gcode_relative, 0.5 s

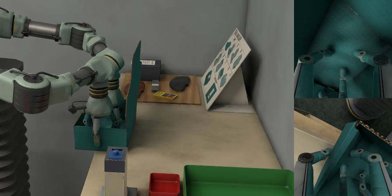R 518 -111 37, 1 4 -100, 5 100 4, 48, tips 0 -39 146, 24 15 145, -25 15 145. L 539 30 16, 1 1 -100, 44 90 1, 59, tips 0 40 145, 34 -19 144, -29 -16 144. Base. Camera 724 -1578 707, -3 94 -34, 100 5 3

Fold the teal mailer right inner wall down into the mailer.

T1 G91 G1 X-0.4 Y-6.8 Z-2.1 A-1.3 B0.0 C-0.1 S14.6
T1 M100 (thumb) 0.0 12.9 -3.3
T1 M100 (index) -11.3 -6.0 -3.5
T1 M100 (middle) 11.7 -6.6 -3.4
T2 G91 G1 X0.0 Y0.0 Z0.0 A0.0 B0.0 C0.0 S63.2
